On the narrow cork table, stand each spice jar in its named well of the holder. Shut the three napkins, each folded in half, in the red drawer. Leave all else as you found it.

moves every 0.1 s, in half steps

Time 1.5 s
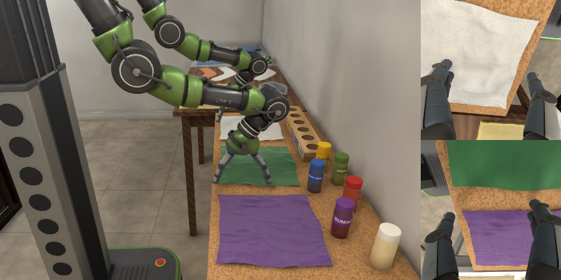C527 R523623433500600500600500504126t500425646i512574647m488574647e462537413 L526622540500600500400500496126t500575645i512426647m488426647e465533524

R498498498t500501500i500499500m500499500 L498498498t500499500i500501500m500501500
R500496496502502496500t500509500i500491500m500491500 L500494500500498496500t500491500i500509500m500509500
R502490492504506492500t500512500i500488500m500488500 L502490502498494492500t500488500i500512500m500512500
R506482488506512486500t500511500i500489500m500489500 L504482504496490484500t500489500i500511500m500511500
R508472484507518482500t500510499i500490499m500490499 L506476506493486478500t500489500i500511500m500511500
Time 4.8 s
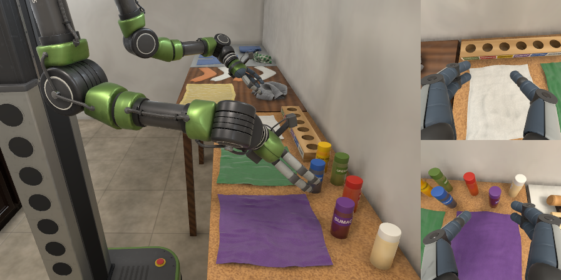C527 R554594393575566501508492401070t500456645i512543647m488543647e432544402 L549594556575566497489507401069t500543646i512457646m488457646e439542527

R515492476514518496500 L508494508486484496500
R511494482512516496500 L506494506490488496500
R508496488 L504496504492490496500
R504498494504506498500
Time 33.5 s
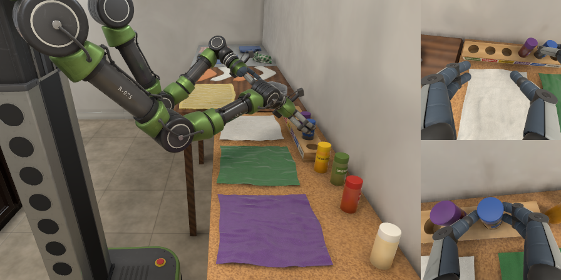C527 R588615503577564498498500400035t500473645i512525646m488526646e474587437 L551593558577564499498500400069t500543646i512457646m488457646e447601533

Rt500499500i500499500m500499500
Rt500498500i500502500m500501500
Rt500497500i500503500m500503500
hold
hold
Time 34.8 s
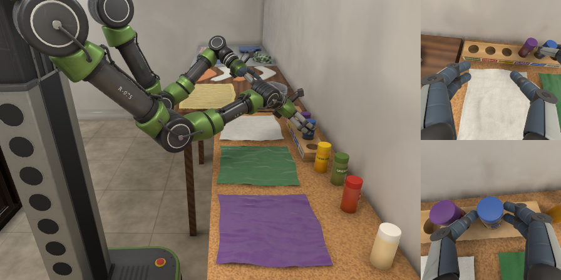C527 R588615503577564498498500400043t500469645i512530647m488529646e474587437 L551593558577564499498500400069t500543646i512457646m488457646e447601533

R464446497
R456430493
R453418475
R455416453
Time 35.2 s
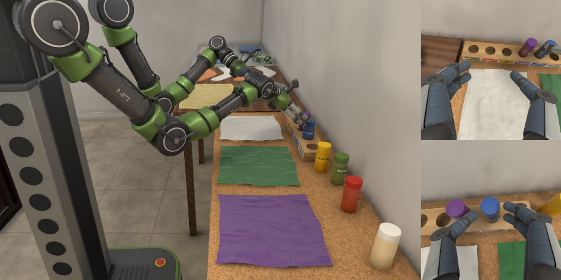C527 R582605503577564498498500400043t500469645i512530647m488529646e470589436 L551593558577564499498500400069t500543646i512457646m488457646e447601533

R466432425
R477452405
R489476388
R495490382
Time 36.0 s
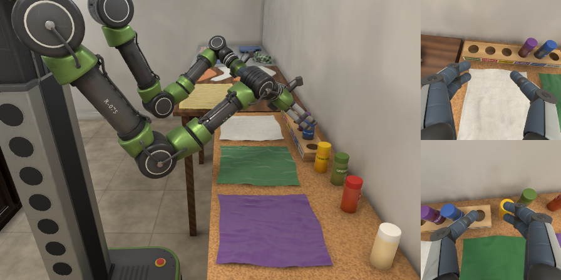C527 R578596471577564499498500400043t500469645i512530647m488529646e463597421 L551593558577564498498500400069t500543646i512457646m488457646e447601533

R502498378
R502500378
R502498378
R503500380
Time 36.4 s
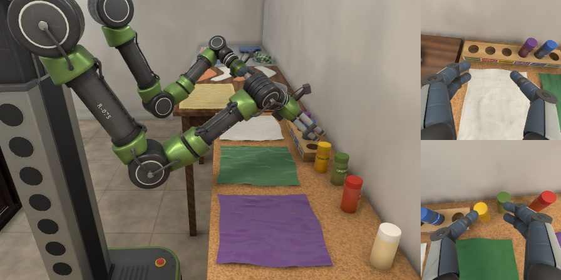C527 R578596452577564499498500400043t500469645i512530647m488529646e461600414 L551593557577564498498500400069t500543646i512457646m488457646e447601533

R503498380
R503500380
R502500378
R502500378
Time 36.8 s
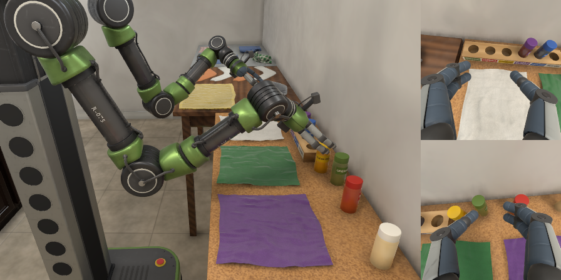C527 R579596433577564499498500400043t500469645i512530647m488529646e460601408 L551593557577564499498500400069t500543646i512457646m488457646e447601533

R502500378
R503500380
R503500380
R503500380
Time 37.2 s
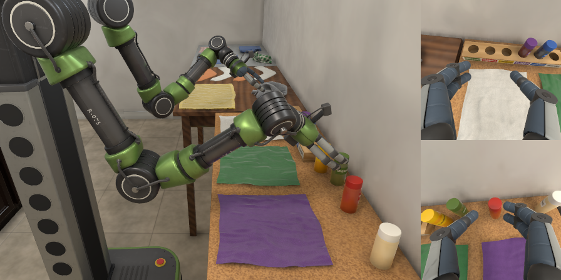C527 R580596414577564499498500400043t500469645i512530647m488529646e460601402 L551593557577564499498500400069t500543646i512457646m488457646e447601533

R503500380
R503500380
R502500378
R501500380
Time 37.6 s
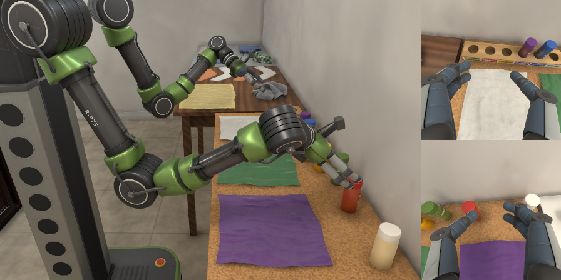C527 R580597395577564499498500400043t500469645i512530647m488529646e462599396 L551593557577564499498500400069t500543646i512457646m488457646e447601533

R501502384
R499504392
R499514406
R498528422
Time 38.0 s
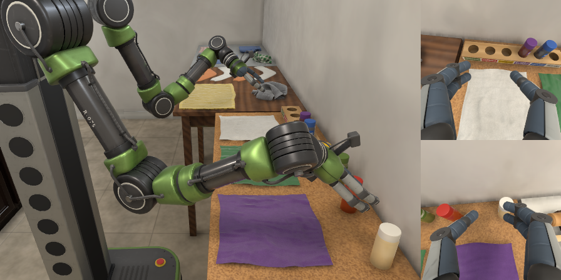C527 R581598376577564499498500400043t500469645i512530647m488529646e464597388 L551593557577564499498500400069t500543646i512457646m488457646e447601533

R496538440
R497540454
R497530472
R498516486
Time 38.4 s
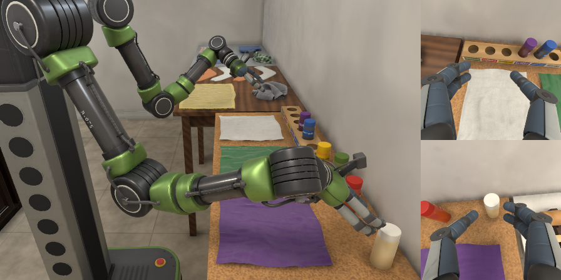C527 R581604369577564499498500400043t500469645i512530647m488529646e464597386 L551593557577564499498500400069t500543646i512457646m488457646e447601533

hold
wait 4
R498496502
hold
hold
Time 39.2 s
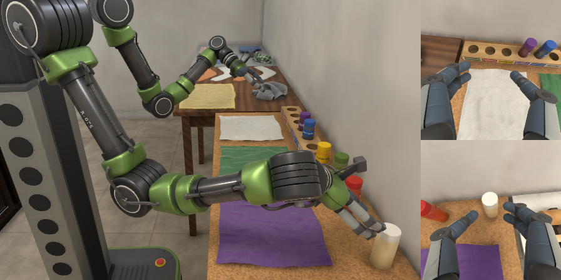C527 R581604368577564498498500400043t500469645i512530647m488529646e463597386 L551593557577564499498500400069t500543646i512457646m488457646e447601533

hold
R506510500t500496500i500505500m500505500
R514520502t500494500i500506500m500507500
R524532501i500506500m500506500
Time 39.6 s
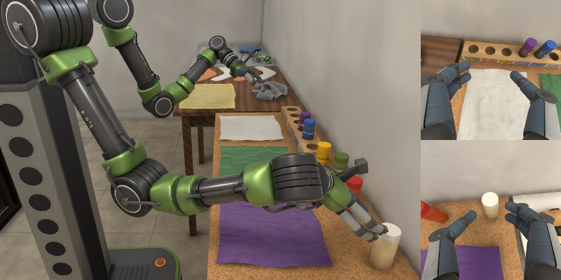C527 R582606369577564498498500400051t500465645i512534647m488534646e464597386 L551593557577564499498500400069t500543646i512457646m488457646e447601533

R528536501
R530536501
R532534501
R532532501
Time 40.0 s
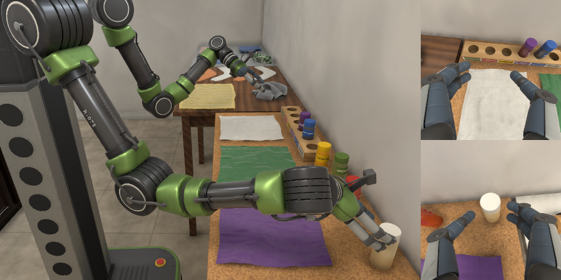C527 R587612369577564498498500400055t500463645i512536647m488536646e466596386 L551593557577564499498500400069t500543646i512457646m488457646e447601533

R532528499
R528524499
R524520499
R516512500
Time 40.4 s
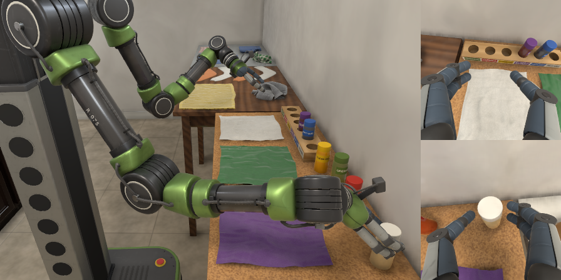C527 R592616369577564498498500400055t500463645i512536647m488536646e470594385 L551593557577564499498500400069t500543646i512457646m488457646e447601533

hold
hold
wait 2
Rt500505500i500495500m500495500
hold
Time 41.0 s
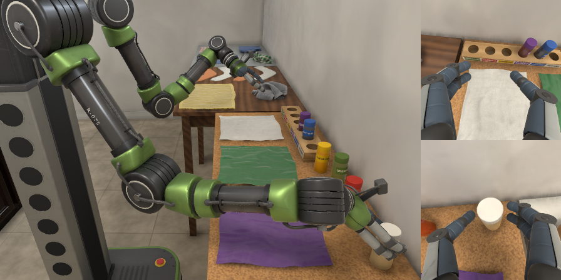C527 R593617369577564498498500400054t500464645i512535647m488535646e471593385 L551593557577564499498500400069t500543646i512457646m488457646e447601533

Ri500495500
Rt500504500i500495500m500495500
Rt500504500i500495500m500495500
Rt500504500i500495500m500495500
